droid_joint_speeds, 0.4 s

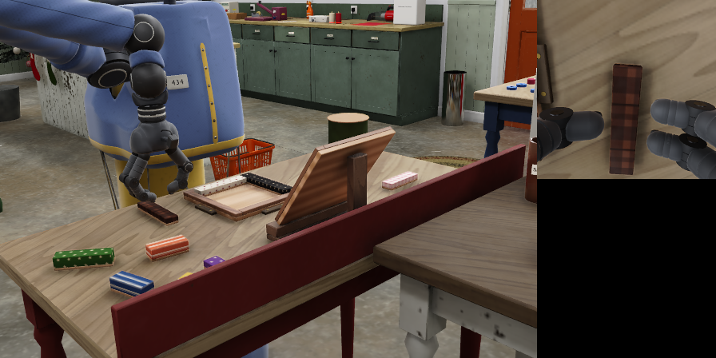R joints 133 54 -131 129 -72 16 -114, 587 -337 58, -1 1 -100, 4 -100 -1, 37, tips 0 -30 158, 15 29 161, -15 29 161. Torso joints 567. Base. Camera 1803 -878 524, -78 54 -32, 58 81 -4

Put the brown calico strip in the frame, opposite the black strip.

[-0.04, 0.02, -0.01, 0.03, 0.02, -0.06, 0.01, 0.76, 0.000, 0.000, 0.000, 0.000, 0.000, 0.000, 0.000, 0.000, 0.000, 0.000, 0.000, 0.000, 0.000]
